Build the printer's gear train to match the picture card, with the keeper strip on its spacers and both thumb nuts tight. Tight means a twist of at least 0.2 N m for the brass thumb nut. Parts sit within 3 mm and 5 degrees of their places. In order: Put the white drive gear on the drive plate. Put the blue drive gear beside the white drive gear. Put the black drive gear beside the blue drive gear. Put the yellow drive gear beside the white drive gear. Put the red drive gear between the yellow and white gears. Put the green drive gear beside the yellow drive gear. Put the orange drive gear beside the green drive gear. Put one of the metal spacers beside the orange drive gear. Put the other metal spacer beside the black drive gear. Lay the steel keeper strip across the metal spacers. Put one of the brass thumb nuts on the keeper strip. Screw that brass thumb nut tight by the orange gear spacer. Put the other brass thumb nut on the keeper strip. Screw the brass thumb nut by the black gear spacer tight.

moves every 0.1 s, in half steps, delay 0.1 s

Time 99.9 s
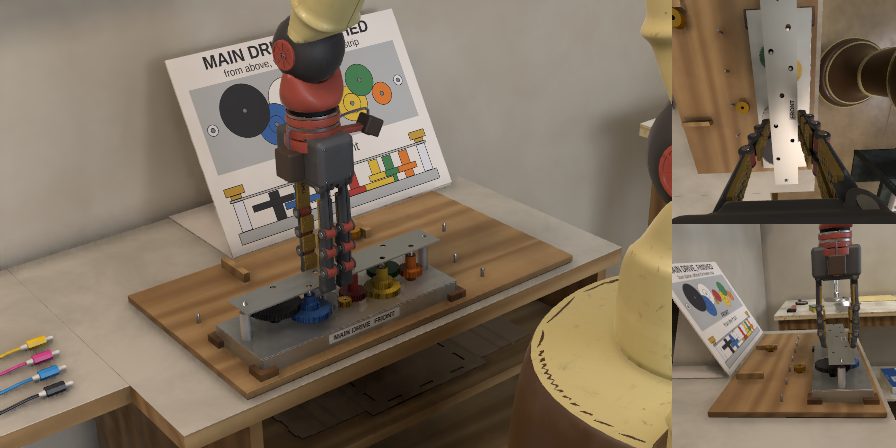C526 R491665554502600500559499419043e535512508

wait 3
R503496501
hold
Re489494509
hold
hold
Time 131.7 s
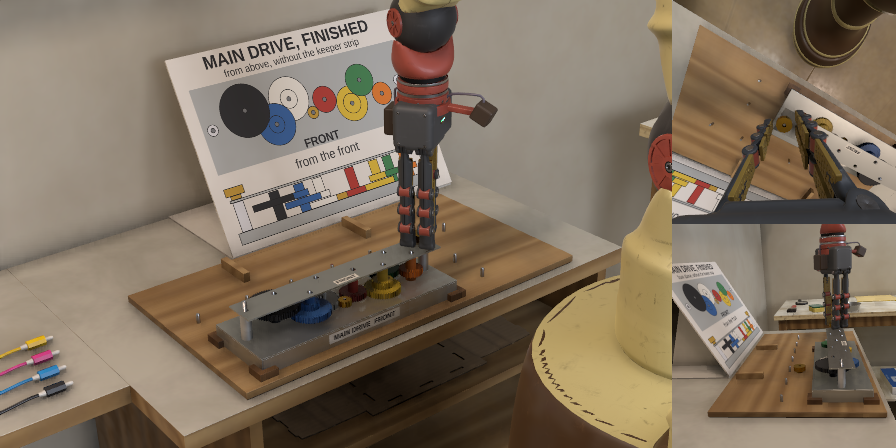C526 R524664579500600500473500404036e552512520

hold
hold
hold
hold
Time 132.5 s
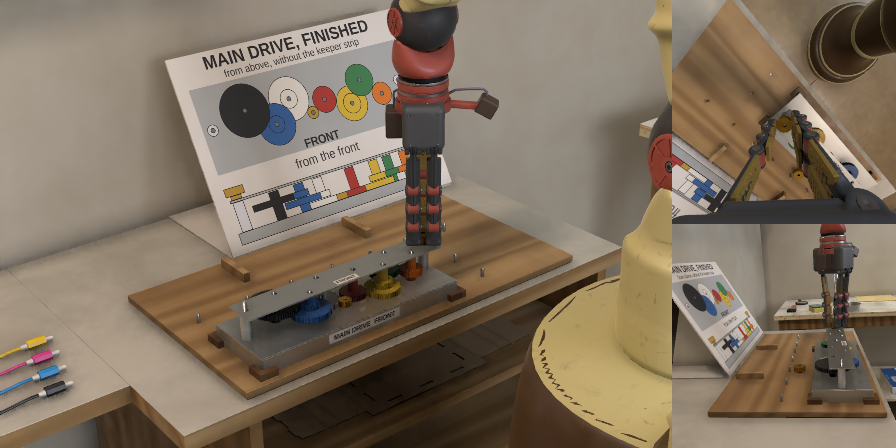C526 R524664579500600500494500400024e552512520

R501496497500598500500
R501496497500610500500
R501496497501610502500
R499496498501610502500
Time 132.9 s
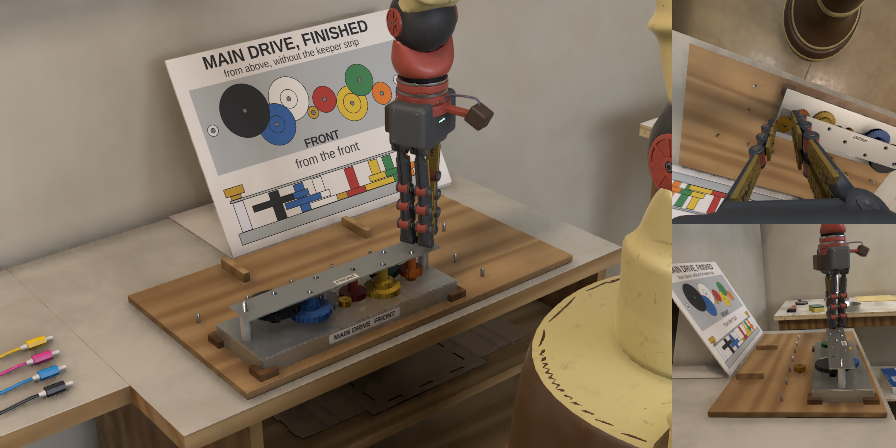C526 R524664579501600500439500421023e552512520

R500496500501610502500
R500496500500610500500
R501496502501610502500
R501496502503612501500
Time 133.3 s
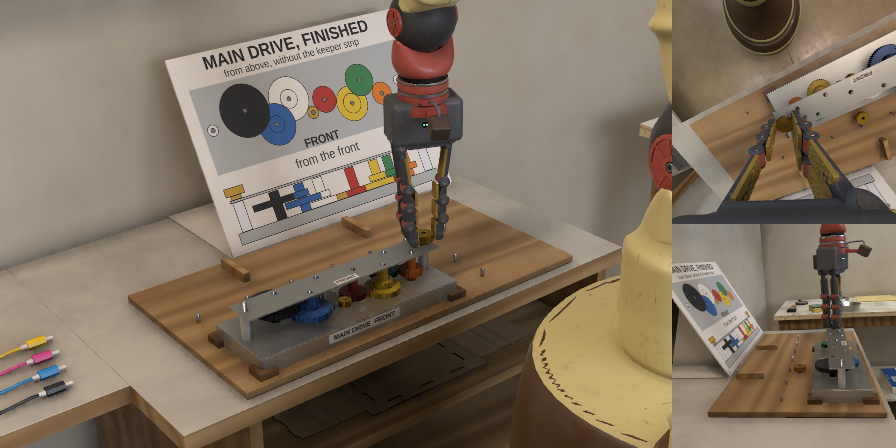C526 R524664578501600500401501488023e552512520

R503496501503612501500
R503496501503610501500
R503496501501610502500
R503496498501612502500
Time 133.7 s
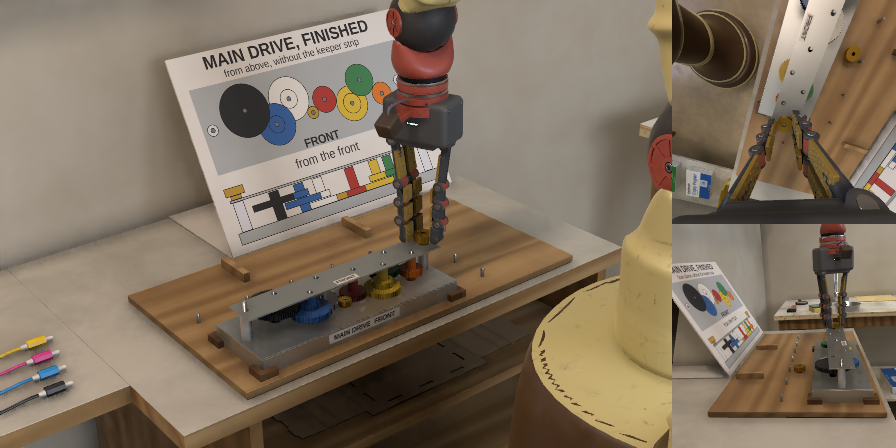C526 R524664579501600500422501562024e552512520

R503496498503612501500
R503496498502614499500
R503496498500612500500
R504496495500612500500
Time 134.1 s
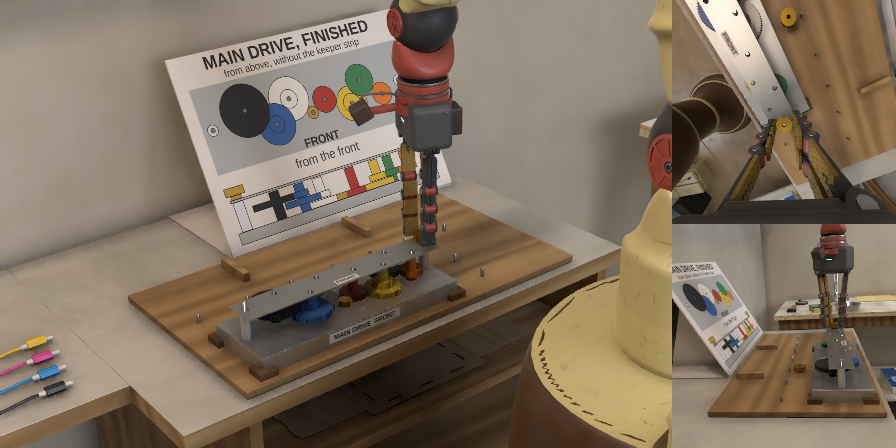C526 R524664578501600500490500599024e552512519

R502496496503600501500
R501496497503578501500
R501498497500554500500
R501498497500536500500
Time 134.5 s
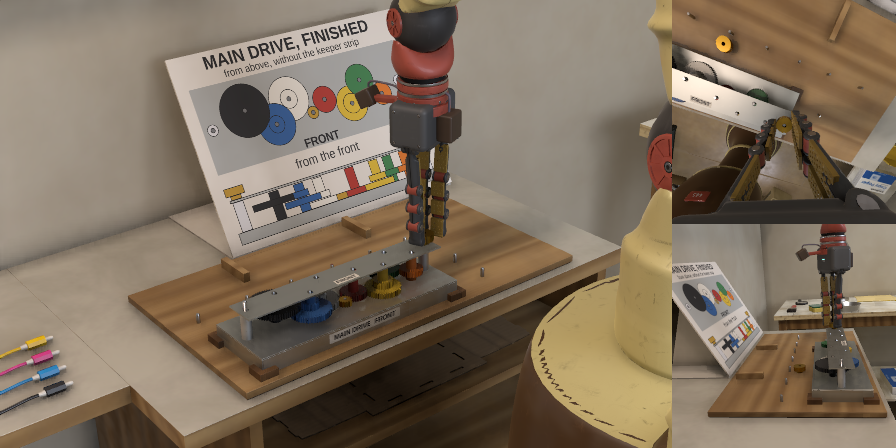C526 R524664579500600501555499584024e552512519

R501496497500520500500
hold
hold
hold
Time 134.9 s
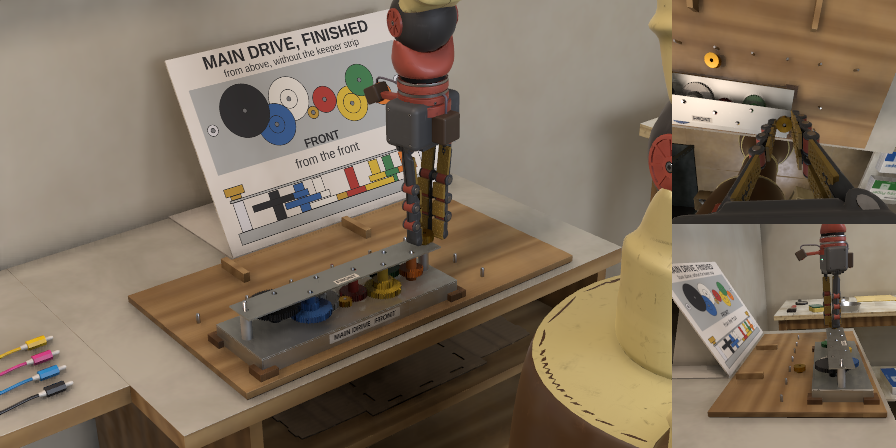C526 R524664578501600500568499573024e552512519

hold
R501498497
hold
hold
R499498498500500500513
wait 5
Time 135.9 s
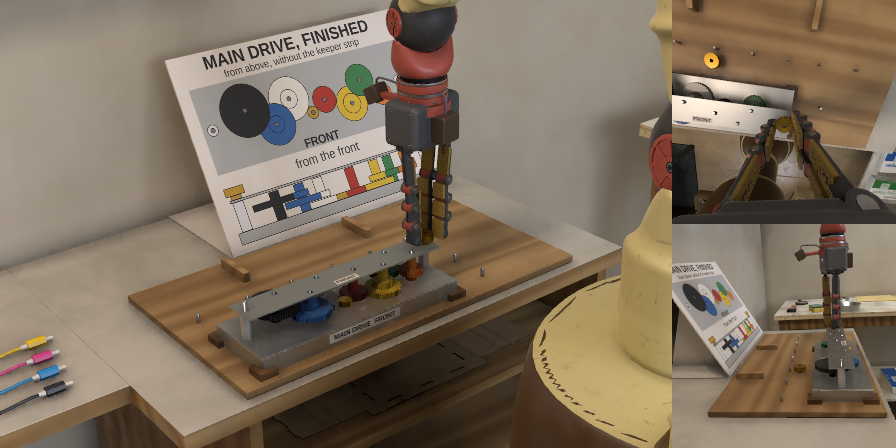C526 R524664579501600500569500573028e552512520

R502496496
hold
R501490497
R501478497
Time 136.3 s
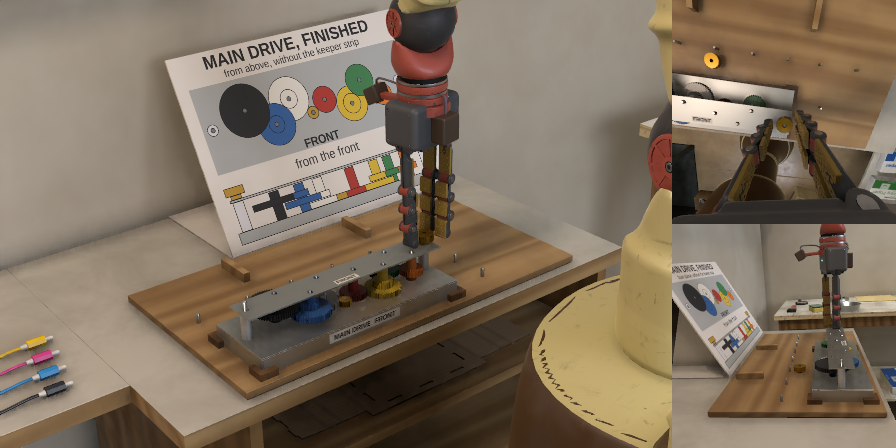C526 R524664578501600500569500573037e552512519

R498468497500496500505
R495462496500488500500
R488468496500472500500
R476480496500450500500
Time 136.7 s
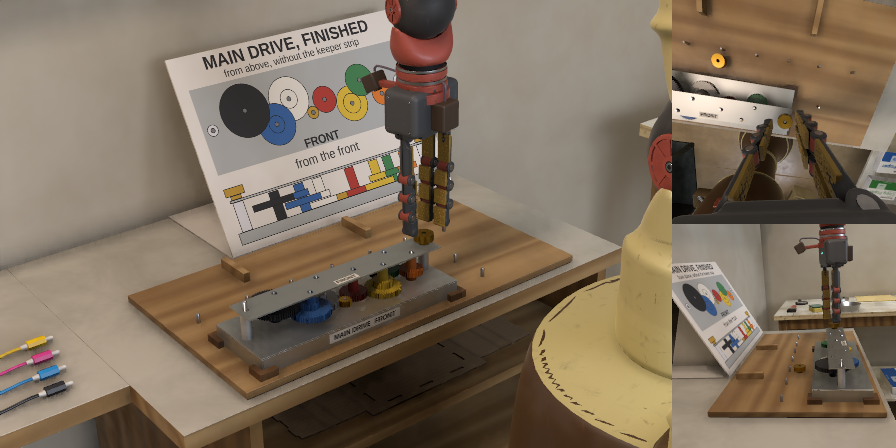C526 R523659578501600500566500575037e553509517

R466492495500430500500
R458496493499414498500
R455496493499404498500
R454496491500400500500
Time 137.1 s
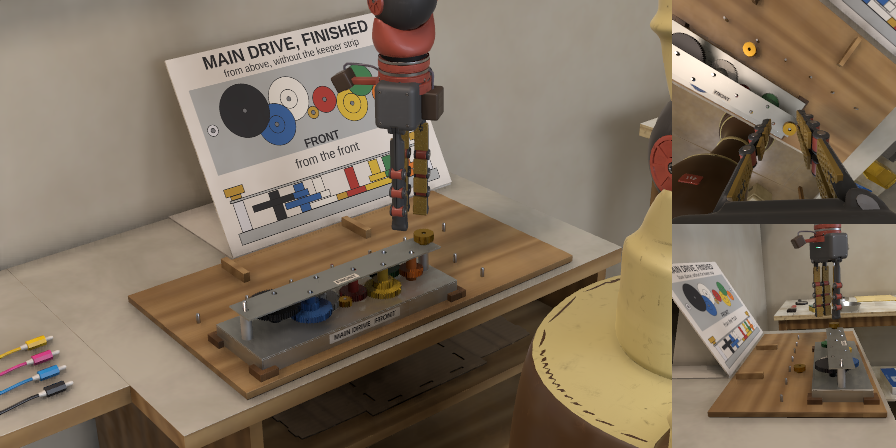C526 R517657578501600500525500597042e550509516

R455496493501400502500
R455496493498400501500
R455496493498400501500
R455498493498402501500
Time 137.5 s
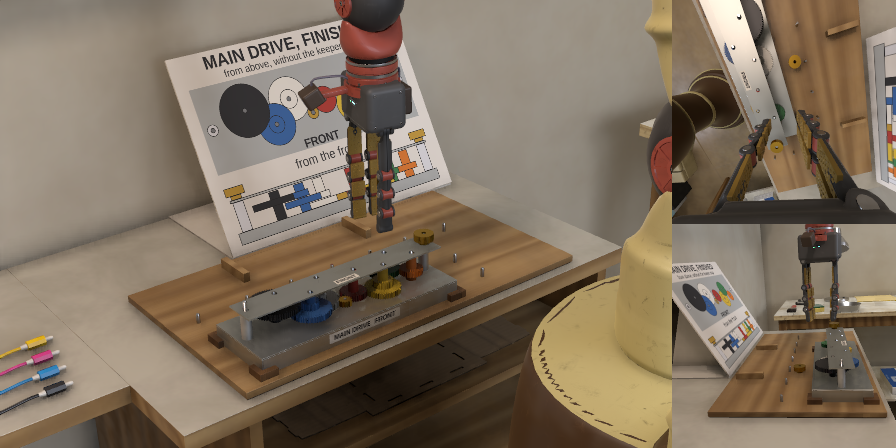C526 R507657577501600500454500589042e546510516

R454496494500402500500
R455496493500400500500
R455496493501400502500
R455496493499402503500
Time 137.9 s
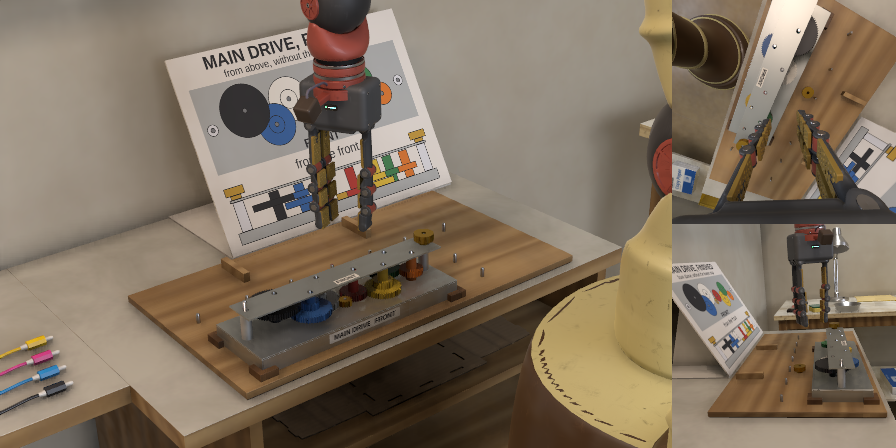C526 R497657576501600500407501537042e541512516

R455496493498404501500
R456498494500406500500
R462502496500416500500
R471508495501432502500
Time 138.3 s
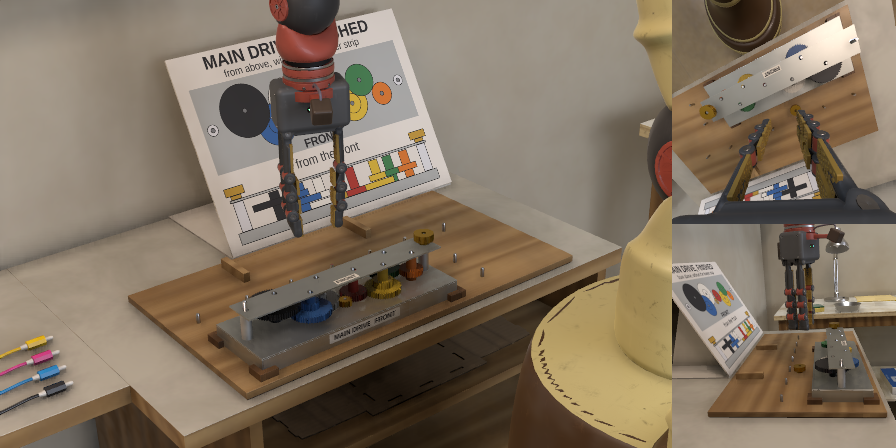C526 R488657575501600500405501468042e536514516

R481520496499452503500
R488534496498470501500
R493544497500484500500
R497544499
